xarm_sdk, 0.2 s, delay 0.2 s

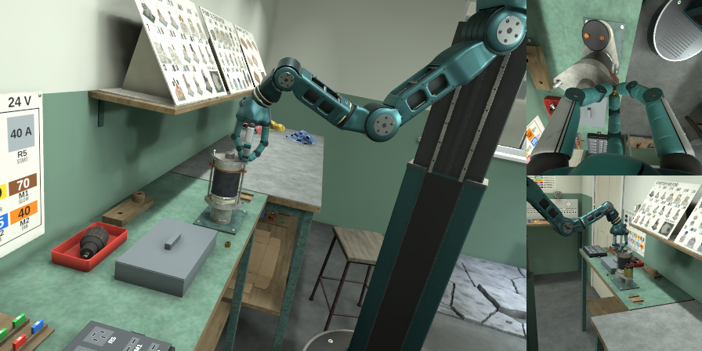R 383 -449 213, 1 -2 -100, -1 100 -2, 7, tips 0 -12 152, 11 6 152, -10 6 152. Base. Camera 1142 63 462, -82 -48 -31, -55 82 18
arm.set_servo_cartesian([382.9, -448.5, 213.0, -178.8, 0.8, -179.2])
arm.set_gripper_position(43)
arm.move_thumb(0.0, -11.6, 152.0)
arm.move_index(10.8, 6.2, 151.7)
arm.move_middle(-10.4, 6.0, 152.1)
base.move(0.0, 0.0, 0.0)

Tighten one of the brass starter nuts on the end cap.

arm.set_servo_cartesian([383.3, -448.3, 213.9, -179.7, 1.9, -231.1])
arm.set_gripper_position(85)
arm.move_thumb(0.0, 10.0, 138.4)
arm.move_index(-14.8, -8.3, 132.1)
arm.move_middle(16.1, -9.5, 131.1)
base.move(-0.1, 0.0, 0.0)
